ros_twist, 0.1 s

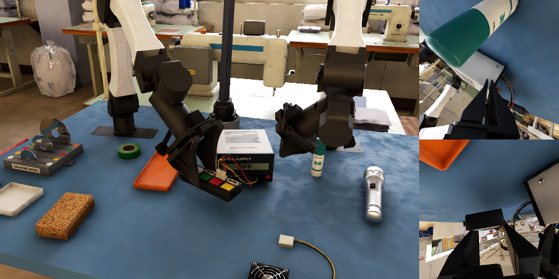R 381 1 861, 37 65 -67, -86 51 2, 47. L 271 171 875, -27 -68 -68, 91 5 -42, 6. Camera 1006 108 1255, -89 -13 -43, -15 99 0

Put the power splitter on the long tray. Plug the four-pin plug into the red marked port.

right_twist: {linear: {x: -0.018, y: -0.065, z: -0.013}, angular: {x: -0.04, y: 0.03, z: -0.54}}
right_gripper: {position: 0.037}
left_twist: {linear: {x: -0.015, y: 0.002, z: -0.001}, angular: {x: 0.03, y: 0.00, z: 0.00}}
left_gripper: {position: 0.008}
